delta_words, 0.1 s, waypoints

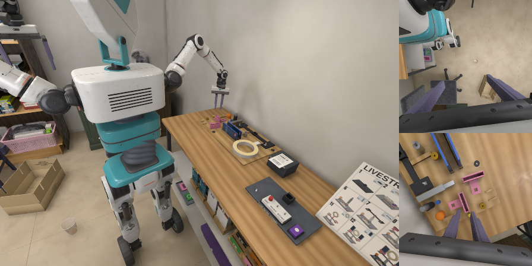R 182 600 1259, 0 100 0, -100 0 8, 30. L -718 248 812, 0 100 0, -80 0 -60, 128. Base. Camera 720, 3 56 83, 100 -6 0

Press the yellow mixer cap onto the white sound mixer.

R left 14 down 10 away 25 ccw 13 open 3 L near 1 B500500500
